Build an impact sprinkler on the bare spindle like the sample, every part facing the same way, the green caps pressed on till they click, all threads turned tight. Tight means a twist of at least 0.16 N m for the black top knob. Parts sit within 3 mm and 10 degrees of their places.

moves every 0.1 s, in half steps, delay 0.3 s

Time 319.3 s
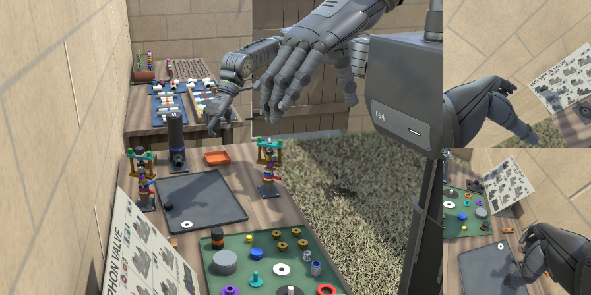C524 R497608512501600500436500423028t513512591i513567591m505537562r492534556l482533550e561558587 L524535353501600500596499529080t513510603i518411604m503410605r489410602l476412586e618515355

hold
R491518494500504500500
R482536489500506500500
R469560480500512500500
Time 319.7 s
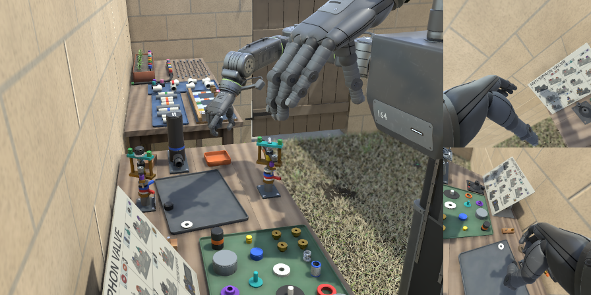C524 R498607512500600500436500423028t513512591i513567591m505537562r492534556l482533550e561558587 L525535353500600500596500529080t513510603i518411604m503410605r489410602l476412586e618515355

R456580472500514500500
R443600466500518500500
R434614460502520502500
R432624456502522502500
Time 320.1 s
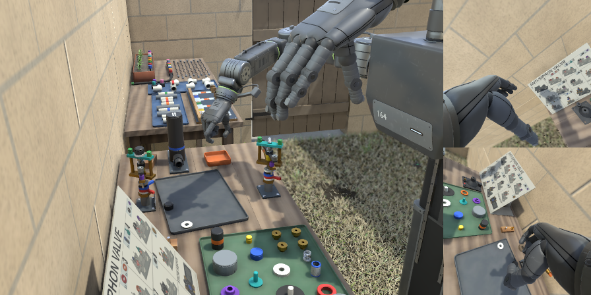C524 R494613511501600500433500426028t513512591i513567591m505537562r492534556l482533550e558558585 L525534353500600500596500529080t513510603i518411604m503410605r489410602l476412586e618515355

R432626456500524502500e420540419
R436618459500522502500e431546419
R439608463500520502500e439550419
R447594467499518504500
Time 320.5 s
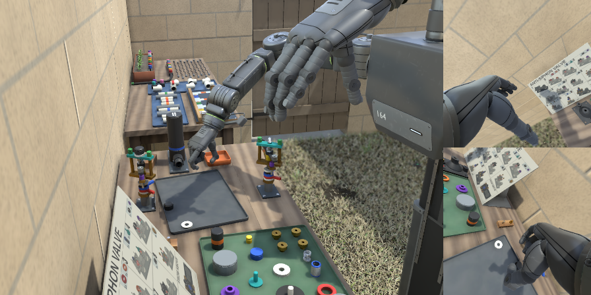C524 R482634503501600500424501435028t513512591i513567591m505537562r492534556l482533550e543564573 L524535353500600500596500529080t513510603i518411604m503410605r489410602l476412586e618515355

R454582472499516504500
R463566477502514502500
R472550483502510502500
R484532489
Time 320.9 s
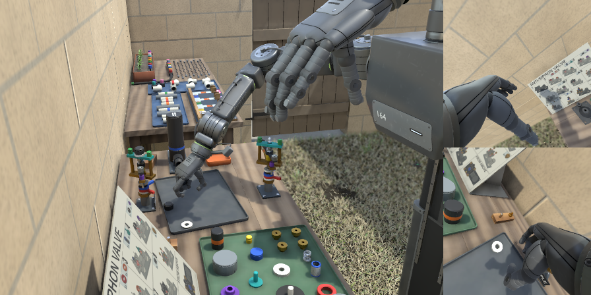C524 R472651498501600500418501443028t513512591i513567591m505537562r492534556l482533550e534571562 L525535353500600500596500529080t513510603i518411604m503410605r489410602l476412586e618515355

hold
hold
hold
R502498500
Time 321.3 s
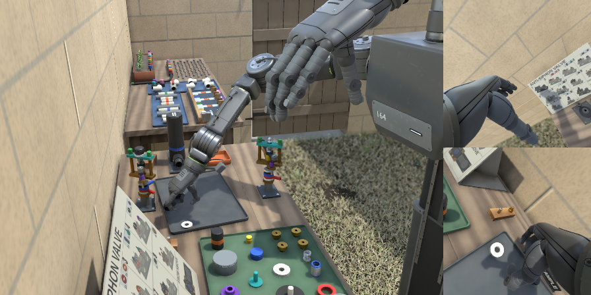C524 R469657495500600500415501447028t513512591i513567591m505537562r492534556l482533550e532575556 L525535353500600500596500529080t513510603i518411604m503410605r489410602l476412586e618515355

hold
R505506493
R512518480498500500500
R515532470
R515544470
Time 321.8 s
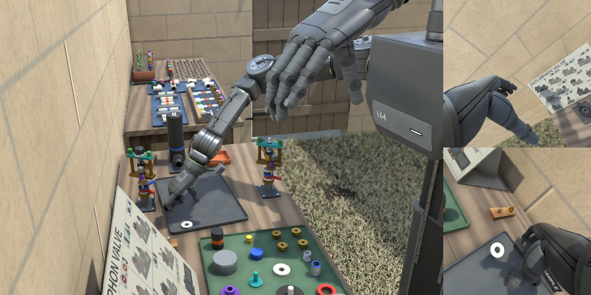C524 R468658495500600500415500447028t513512591i513567591m505537562r492534556l482533550e532576556 L525535353500600500596500529080t513510603i518411604m503410605r489410602l476412586e618515355

R512548476
R508544487
R505532495
R502518500
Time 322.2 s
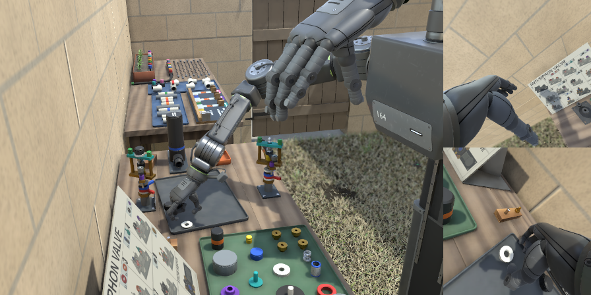C524 R470663491500600500415500447028t513512591i513567591m505537562r492534556l482533550e531579553 L525535353500600500596500529080t513510603i518411604m503410605r489410602l476412586e618515355

hold
hold
hold
Rt500503500i500497500
